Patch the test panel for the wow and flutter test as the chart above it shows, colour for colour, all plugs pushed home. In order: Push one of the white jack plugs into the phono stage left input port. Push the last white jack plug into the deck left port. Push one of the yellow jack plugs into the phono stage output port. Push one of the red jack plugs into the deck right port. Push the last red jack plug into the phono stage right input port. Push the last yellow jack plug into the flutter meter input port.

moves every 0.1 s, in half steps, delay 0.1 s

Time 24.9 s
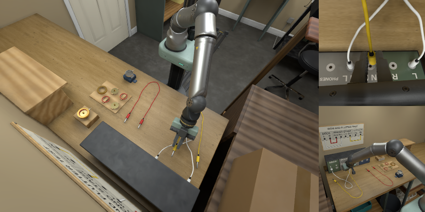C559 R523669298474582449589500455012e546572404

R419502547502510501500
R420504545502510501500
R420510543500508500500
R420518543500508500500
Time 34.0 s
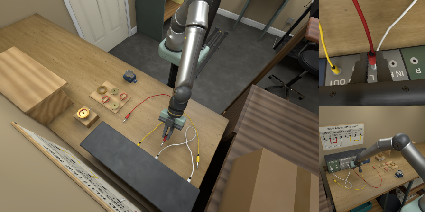C559 R520669302479581446586489450012e544570406

R571510436498506493500
R570516438498506493500
R553524442497506495500
R535526447497504497500
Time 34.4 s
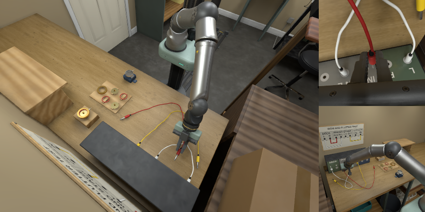C559 R535671288480581445583484446012e551583398

R512522462
R498512477
R495504488
hold
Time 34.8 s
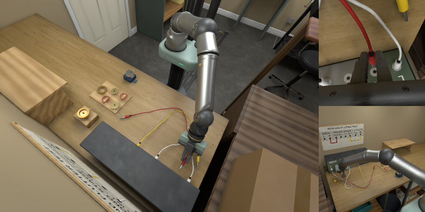C559 R537675280480581445582483445012e551590395

hold
hold
R496500493
R490500485
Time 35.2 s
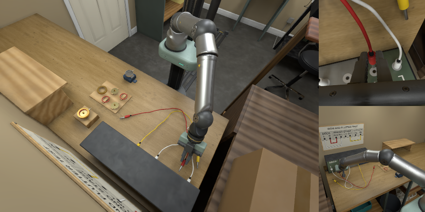C559 R537675279480581444582483446012e550591394

R486500482
R487498480
R489500480
R490500483
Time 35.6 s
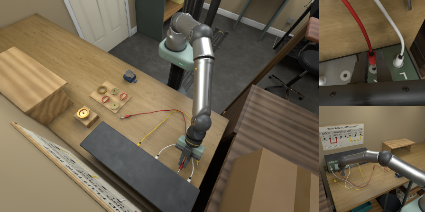C559 R534675275480581445582483446012e547596392

R488500482
R487500480
R487500480
R488500482
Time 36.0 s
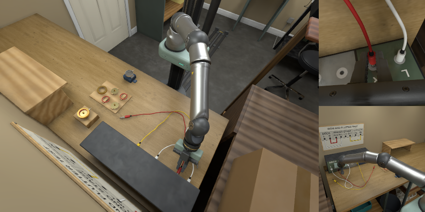C559 R532675271480581445582483445012e545601390

R486500482
R486498484
R484498481
R486500482
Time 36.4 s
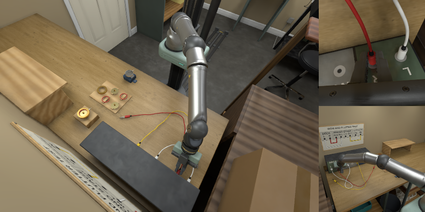C559 R530675268481581445582483446012e542606388

R486500484
R486500484
hold
hold
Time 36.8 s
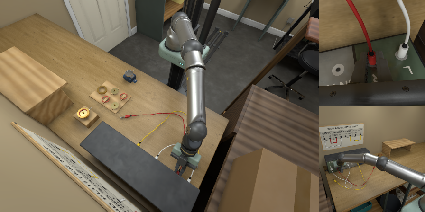C559 R530675268481582446582483445012e541610388

R494500492
R500500500
R501500502
hold
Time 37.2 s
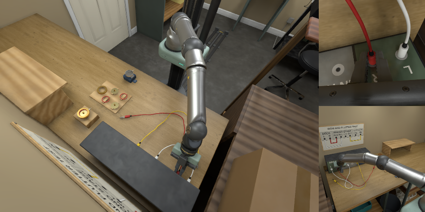C559 R529675268480581444582483446012e542606388

hold
R499500502500500500518
hold
hold
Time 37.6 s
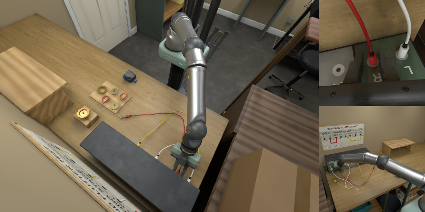C559 R529676268480581444582483446030e542606388

hold
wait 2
R504484509500502500500
R504470526500504500500
R487462550501510502500
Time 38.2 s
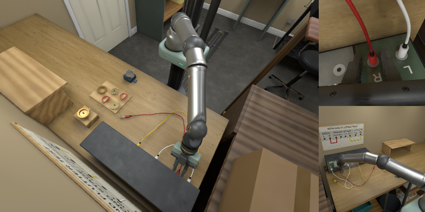C559 R530673270480581444582483445030e544600390

R465466569503518503500
R446478579506522502500
R433494580506524502500
R426502578505524503500
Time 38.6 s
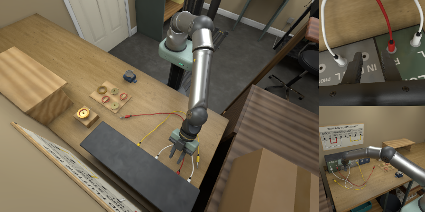C559 R521667285471582450574485434030e547582398

R428502578505524503500
R428502578505524503500
R428502578507524504500e496468522
R428502578507524504500
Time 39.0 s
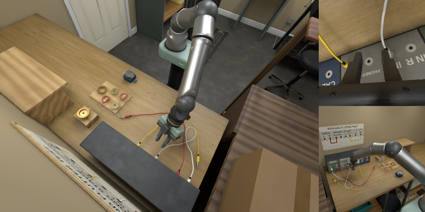C559 R505668303461582459561489421030e548574404

R425502580505524503500
R428502578505524503500
R428502578505524503500
R428502576505524503500
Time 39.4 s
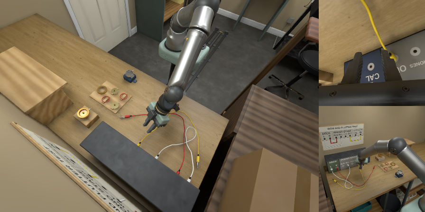C559 R489668321452583470545494411030e547569407

R432504577505524503500
R436518572505524503500
R444528564505522503500
R462530544503516503500
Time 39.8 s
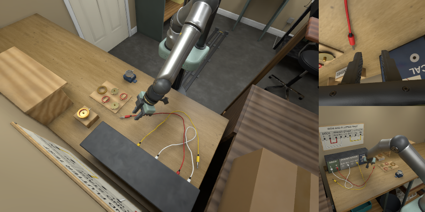C559 R474671337446582483528498404030e546569407

R479524523501510502500
R493514511502506501500
hold
hold
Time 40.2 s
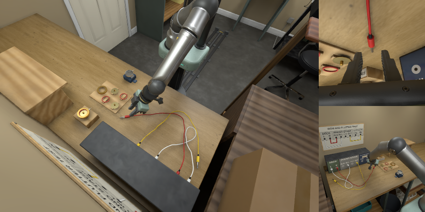C559 R470675342444582488522500402030e546571406

hold
R498508499
R494516498
R490526497
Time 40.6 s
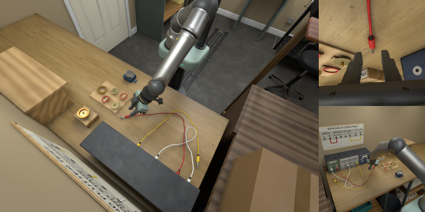C559 R469677342444582488521500402030e546572405

R488532497
R488536497
R491534496
R492526498
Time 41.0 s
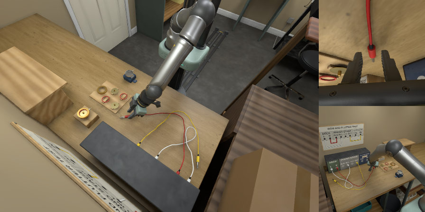C559 R467684342444582488521500402030e544577401

R494514498
R498506499
R500502500
hold
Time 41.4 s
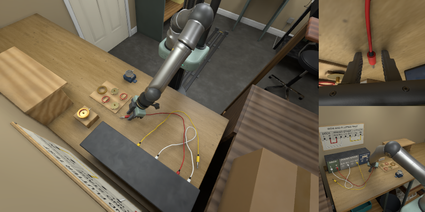C559 R466686341444582488521500402030e544579400

hold
R500500500500500500470
hold
hold
hold
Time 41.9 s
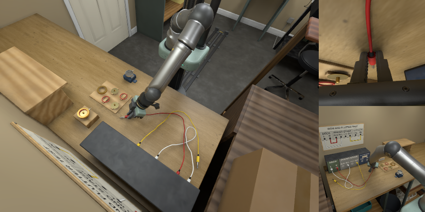C559 R466686341444582488521500402012e544579400

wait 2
R502482499500498500500
R505462495500496500500
R513438489500492500500
R525424478500488500500
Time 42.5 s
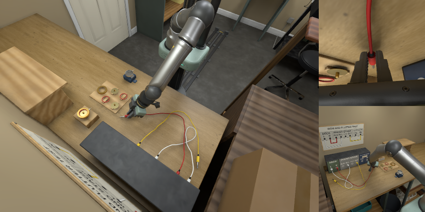C559 R467680341444582486524500403012e544573404

R547436463500482500500
R565460449500476500500
R576482439500474500500
R578496438500474500500
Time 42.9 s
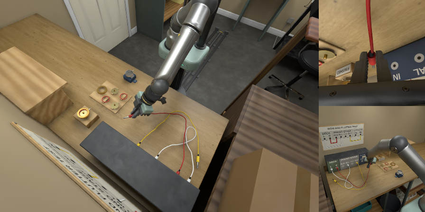C559 R479668331447582478538500408012e547568408

R578502438500472500500
R578502438500472500500
R580502438500472500500
R580502438498472499500
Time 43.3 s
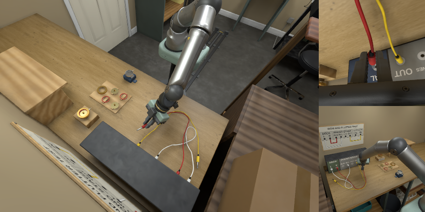C559 R496669317453582468557501418012e551571406

R580500438498474499500
R580502438500474500500
R580510440500472500500
R574516441500472500500
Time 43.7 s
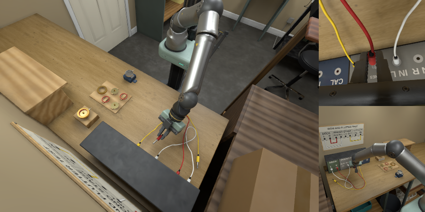C559 R514669303460582459573500431012e553576403

R557522443498476499500
R537528446498482499500
R515524460500490500500
R498514477
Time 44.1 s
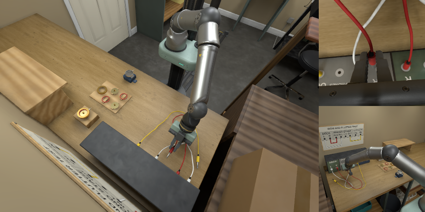C559 R525675291468582453583500444012e551584398

R494504490
hold
hold
hold
R494500492
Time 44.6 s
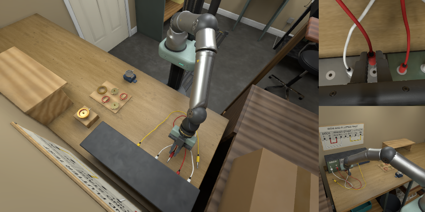C559 R524676289468582453583500445012e551586397

R490498485
R489500480
R489500480
R487500480
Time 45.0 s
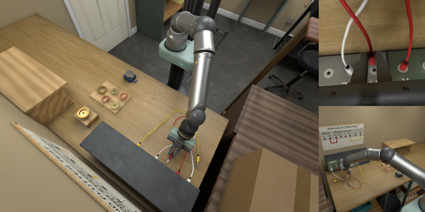C559 R522676286468582453583500444012e548589395

R488500482
R490500483
R487498480
R485500479
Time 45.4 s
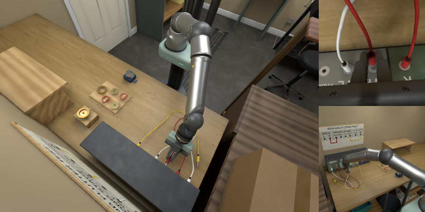C559 R520675281468582453583500444012e545594393

R486500482
R486500482
R486500484
R484498481
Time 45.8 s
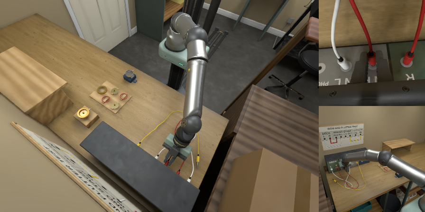C559 R518676279468583454583500444012e542598391

R483498477496498501500
R483498477
R485498479
R486498484
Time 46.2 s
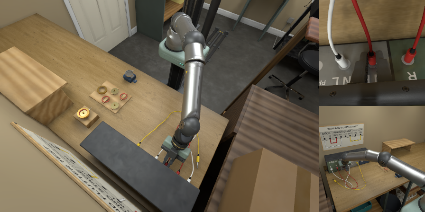C559 R516676276469583454583500445012e540601390

hold
hold
R494498492
R500498500
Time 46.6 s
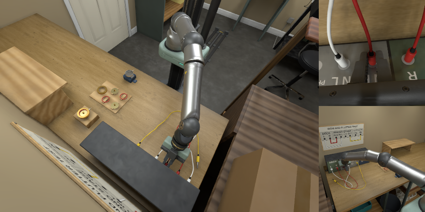C559 R516676276469583454583500445012e541601390

R501498502
hold
hold
R499498502500500500518
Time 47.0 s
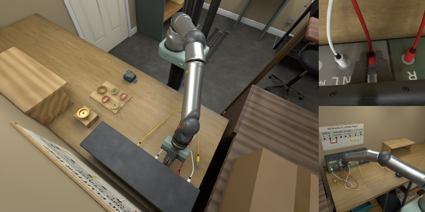C559 R516676276469582452583500445012e541599390

hold
hold
hold
hold
hold
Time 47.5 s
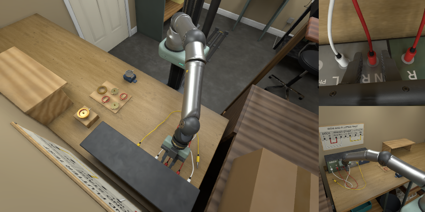C559 R516675277469582452583500445030e542599391

R506488508
R516472517500496500500
R542462528499490502500
R566464534500484500500
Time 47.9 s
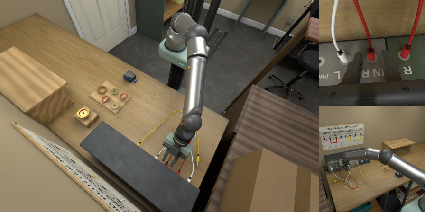C559 R521670280470582451585500448030e544591394

R583478530500480500500e523446529
R591494524502478501500
R598504520502476501500
R596508521500476500500
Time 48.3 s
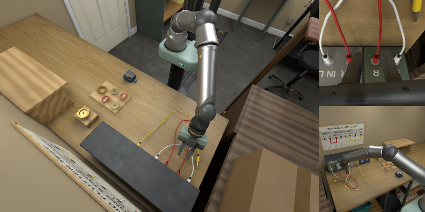C559 R541668286479582447593500463030e551581399

R586520521500476500500
R576530518500478500500
R552530514500484500500
R527524507501490498500
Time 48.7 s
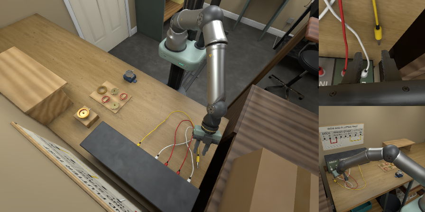C559 R557673290487582444598501478030e556580401

R510514503
hold
hold
hold
R501506498
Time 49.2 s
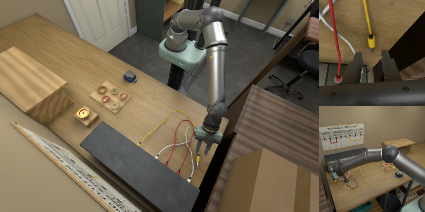C559 R558675290489582444598500480030e555581401

R499514496
R498526491
R497534489
R499538489
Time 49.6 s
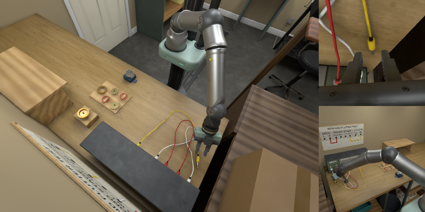C559 R558679289489582444598500480030e556585398

R498534491499502502500
R498524493
R501514496
R499506498
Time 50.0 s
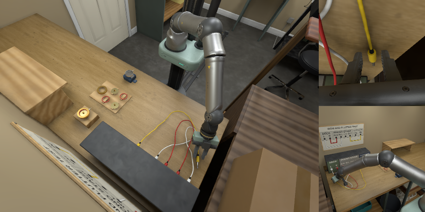C559 R558686287488582444598500479030e557590396

hold
hold
hold
R500500500500500500470
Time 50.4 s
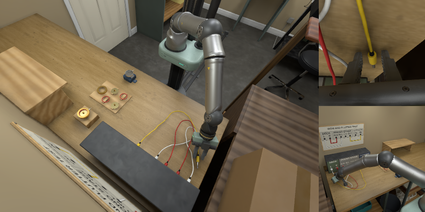C559 R558686287488582444598500479030e557590396

hold
hold
hold
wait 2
R498482501
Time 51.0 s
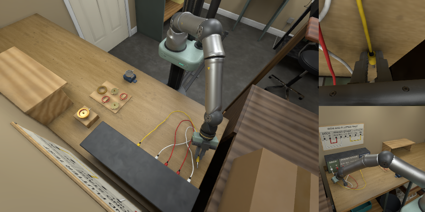C559 R558686287488582444598500479012e557590396

R493460502
R481436508501504498500
R469424517501506498500
R445436527500506500500
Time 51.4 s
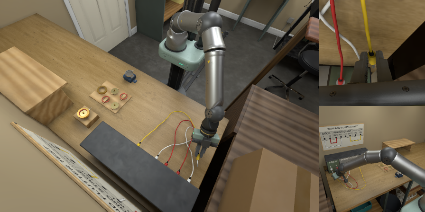C559 R554673289487582444597499477012e554581400

R422462537502510501500
R410484542500512500500
R410496544500510500500
R410500544500510500500
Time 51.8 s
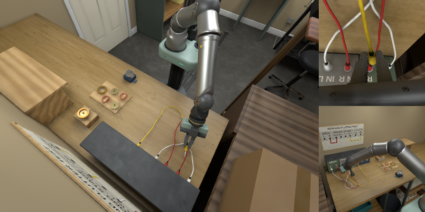C559 R535668298483582445595500470012e547571406

R406500543500510500500
R407502546502510501500
R409502546502512501500
R410500544500512500500
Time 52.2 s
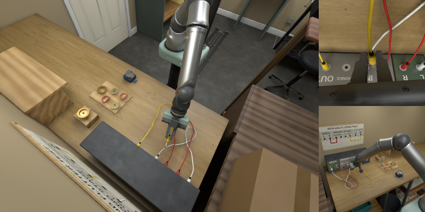C559 R515669308479582447593500462012e539565410

R408500544500510500500
R407502546500510500500
R409500546500510500500
R410500544502512501500
